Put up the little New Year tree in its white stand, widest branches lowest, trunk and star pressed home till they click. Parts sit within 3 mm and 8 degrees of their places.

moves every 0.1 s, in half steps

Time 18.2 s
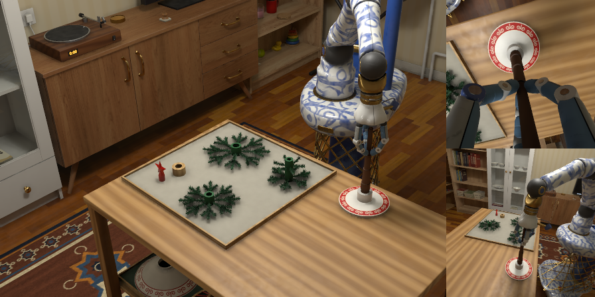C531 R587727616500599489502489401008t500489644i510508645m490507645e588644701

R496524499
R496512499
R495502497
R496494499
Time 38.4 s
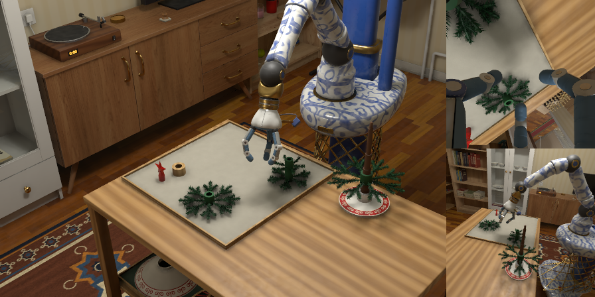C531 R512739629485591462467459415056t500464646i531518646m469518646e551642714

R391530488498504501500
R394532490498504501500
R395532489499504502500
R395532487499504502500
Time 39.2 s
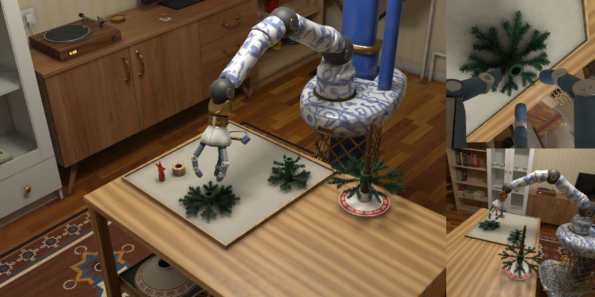C531 R474749626483591461463458417056t500464646i531518646m469518646e529664707

R476510494
hold
hold
R495502497500502500500
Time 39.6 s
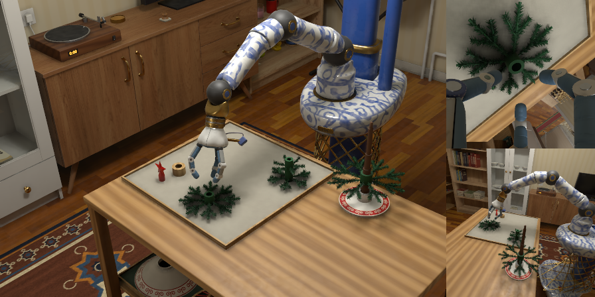C531 R471750626483591461463458417056t500464646i531518646m469518646e528666707

hold
hold
R497504497
hold
R497504497
R497504497
hold
R497504497
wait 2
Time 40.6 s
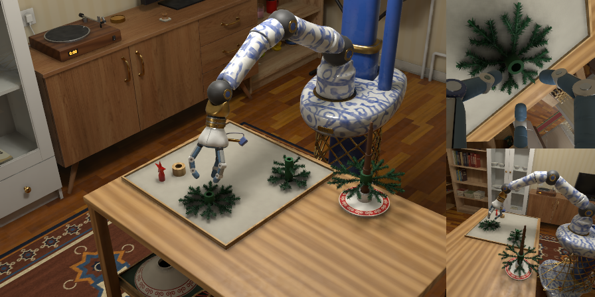C531 R471750626482591461463457418056t500464646i531518646m469518646e528666706

R499520496500498500500t500504500i496498500m503498500
R501538498
R499548496t500504500m503498500
R496548493t500501500i499500500m501500500
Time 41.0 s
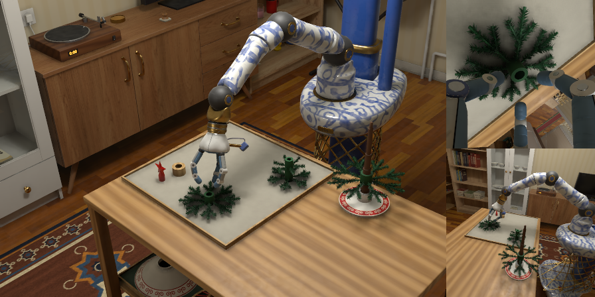C531 R472756626483590461463457417049t500468646i528516646m472516646e527668706

R495546491t500504499i495497499m505497499
R494538491t500501500i499499500m501499500
R494530491t500503499i497498499m503498499
R494526491t500508498i491494497m509495497
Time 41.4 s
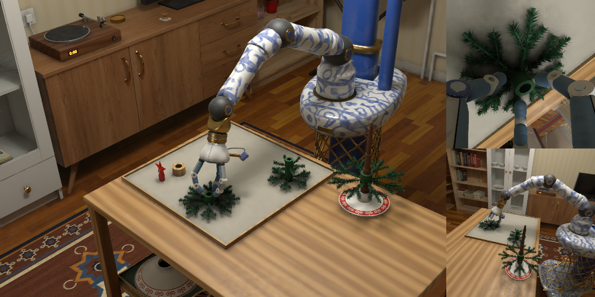C531 R472763624483590461463457417044t500470646i526515646m474515646e526673704

Rt500501500i498499500m502499500
R495508497t500505499i493496498m507496498
Rt500495502i505503502m495503502
Ri506504502m494503502
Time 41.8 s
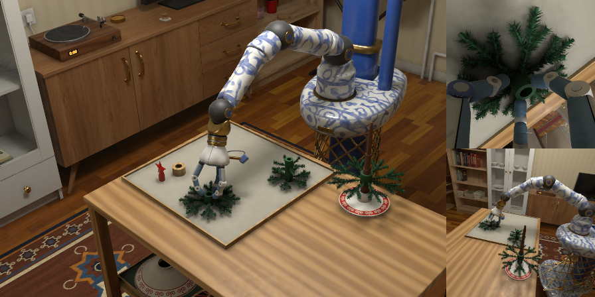C531 R472765624483590461464457417034t500475645i522512645m478512645e525674703

Rt500499501i504503502m496503502
Rt500504501
Rt500504500
Rt500504500
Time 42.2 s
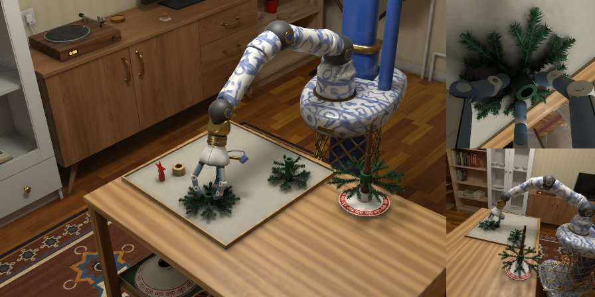C531 R472765624483590461463457417041t500475647i526515647m474515647e525674703

Rt500503500i499499500m501499500
Rt500505498i492495497m508495497
Rt500510496i485491494m515491494
Rt500513494i481489492m518489492
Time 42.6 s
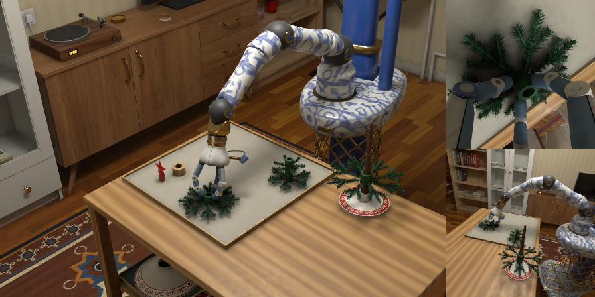C531 R472765624483590461464457417032t500479646i522513646m478513645e525674703

hold
R497506497t500506498i485495494
Rt500504498m515495494
hold
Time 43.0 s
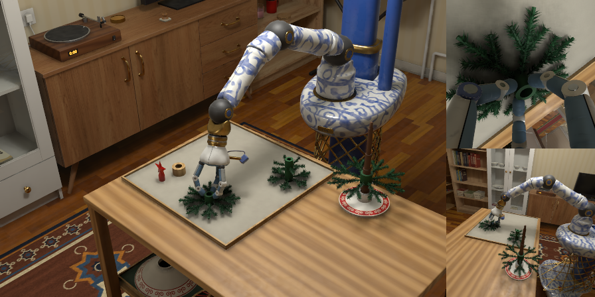C531 R472765624483590461464457417023t500486643i520508645m479509644e525674703

hold
R497486497
R499466496502498499500
R509450495m515496494
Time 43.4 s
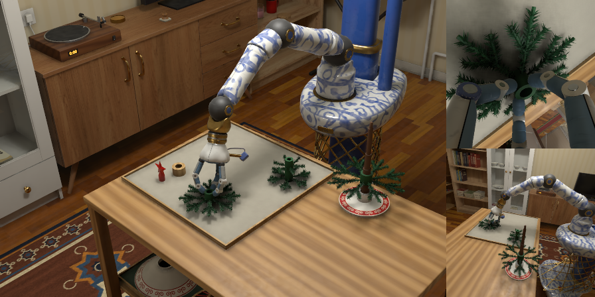C531 R472761624483591461464458417023t500486643i520508645m479508645e526672704

R522446496
R545442496499498498500i485496494
R563438495501496498500
R575436494
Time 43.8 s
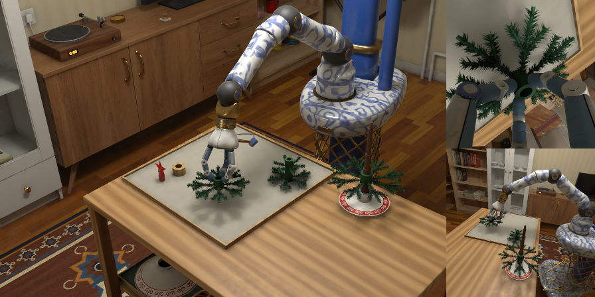C531 R479750624484591461465458417023t500486643i520508645m479509645e533661706

R579436493502496499500i485497493
R579434495
R579436495501496498500
R581436494i485497494
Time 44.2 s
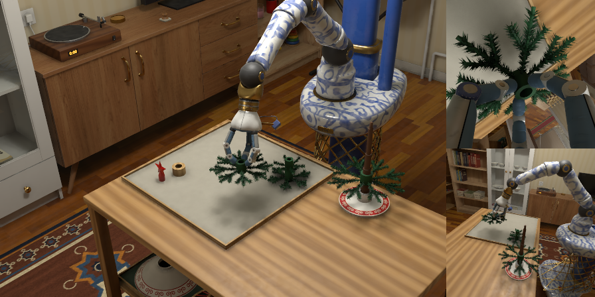C531 R499734623485591461467458415023t500486643i520508644m479509645e545648710

R579436495503496497500
R579434495
R579434495502496499500
R581434494502496499500
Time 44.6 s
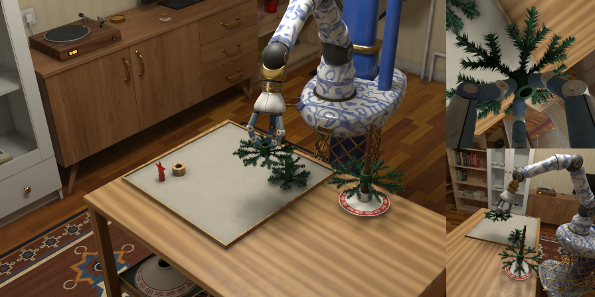C531 R514721622486591462468459414023t500486643i520508644m479509645e556639715

R579434495i484497494
R577436493503496497500t500504499
R579436495m516496493
R579436495501496498500
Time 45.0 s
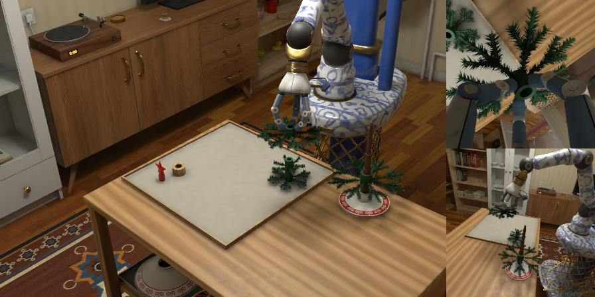C531 R532707621487592463470460413023t500486643i520508645m479509645e565634719

R579436495502496499500t500504498
R581436494502496499500
R585442493501496498500i484497493
R590454496501496498500
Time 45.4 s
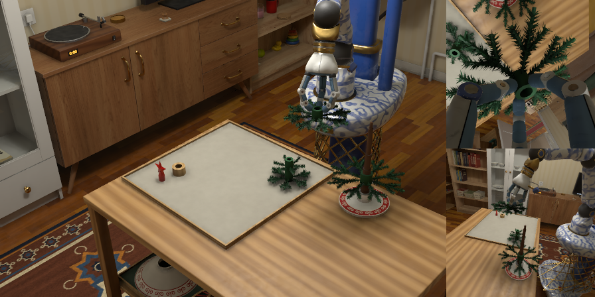C531 R553691620488592463473461412023t500487643i520509645m480509645e572632723

R594466495502496499500
R598484494502496499500
R598500494501496498500m516496493
R586512495501496498500
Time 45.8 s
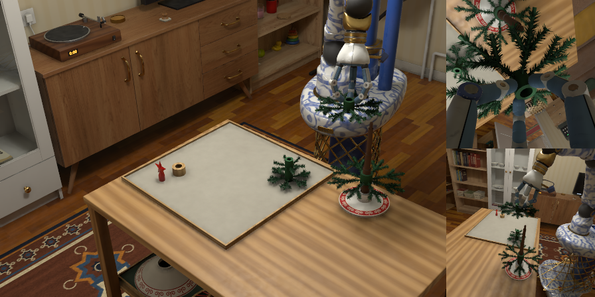C531 R574686619490592463475462411023t500487643i520509645m479509645e578631723

R574518496
R551520498502498499500
R533516499501498498500
R514510498501498498500
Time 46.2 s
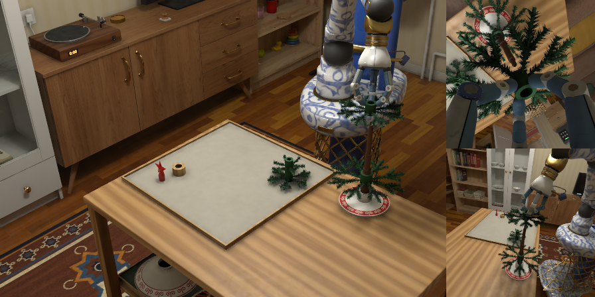C531 R587689618491593464476463410023t500487643i520509645m480509645e581631722

R501506498
hold
Rm517497493
Ri483498493
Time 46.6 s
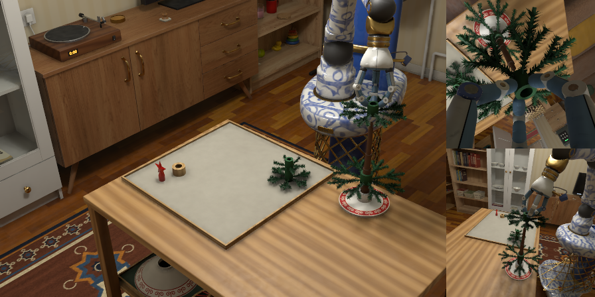C531 R588690618491593464476463410023t500487643i520509645m480509645e581631722

hold
R494502502
hold
hold
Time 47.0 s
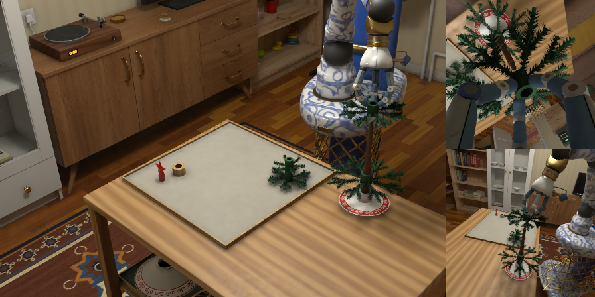C531 R588690619491593464476463410023t500487643i520509645m480509645e581631722

hold
R496518499497500503500
R496534501493500506500
R496540501493500504500t500503499
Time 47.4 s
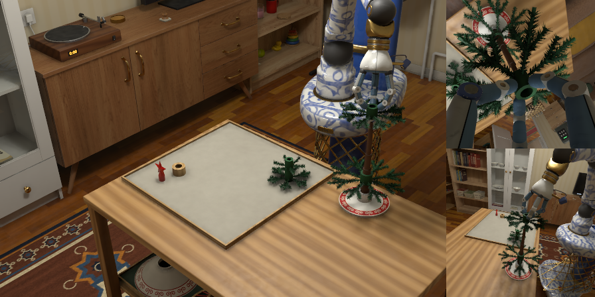C531 R587693619489592462477460411023t500487643i520509645m480509645e581631723

R496538501
R496540499498500501500
R496540499t500503498
R496542501
